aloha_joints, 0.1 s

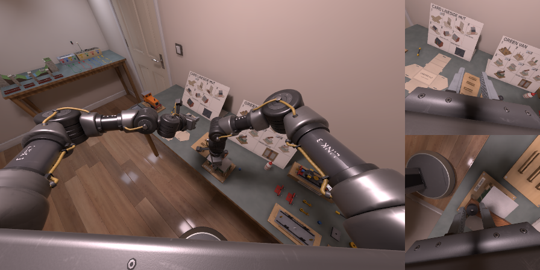R joints 85 -2 -129 79 -51 2 -105, 500 -46 117, 0 0 -100, 99 16 0, 32. L joints 74 32 -93 108 -20 -51 -79, 644 73 330, 78 -37 -50, -42 -91 1, 36. Torso joints 934. Base. Camera 127 4 806, 64 3 -76, 4 -100 0
[1.292, 0.561, -1.630, 1.885, -0.354, -0.893, -1.370, 0.33, 1.481, -0.037, -2.244, 1.384, -0.897, 0.031, -1.839, 0.29, 0.934, 0.000, 0.000, 0.000]

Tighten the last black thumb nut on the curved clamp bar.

[1.294, 0.561, -1.628, 1.886, -0.358, -0.893, -1.367, 0.33, 1.486, -0.043, -2.253, 1.382, -0.895, 0.042, -2.349, 0.29, 0.934, 0.000, 0.000, 0.000]
